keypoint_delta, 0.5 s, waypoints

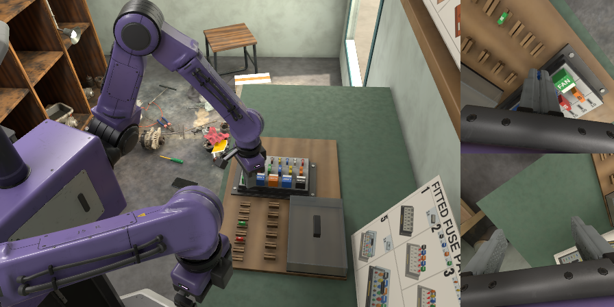R -80 612 299, 0 100 0, 48 0 88, 94. L -1 803 718, 0 100 0, -42 0 91, 4. Base. Camera 905, -5 69 72, 100 7 0

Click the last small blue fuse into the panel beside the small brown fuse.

R500500500 L537499596493500489507500514 B500500500
